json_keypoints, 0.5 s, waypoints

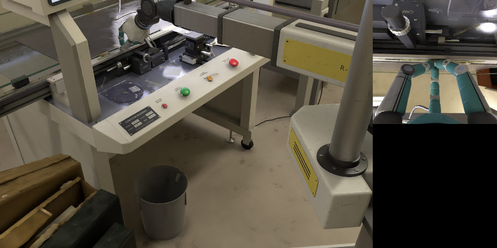R 699 634 904, 50 51 -70, -39 85 34, 3, tips 0 -10 146, 10 5 146, -7 4 146. Camera -555 480 1432, 82 -4 -58, -6 -100 -3
{"arm": {"points": [638.6, 572.7, 987.6, 703.4, 623.7, 899.7, 694.2, 643.7, 907.6], "thumb": [0.0, -9.9, 146.1], "index": [9.6, 5.3, 146.1], "middle": [-7.0, 4.1, 145.8]}}

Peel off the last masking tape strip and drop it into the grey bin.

{"arm": {"points": [637.7, 571.4, 989.5, 703.4, 625.8, 904.5, 695.4, 642.7, 911.5], "thumb": [0.0, -8.0, 145.3], "index": [7.7, 4.5, 145.6], "middle": [-6.6, 4.0, 145.3]}}
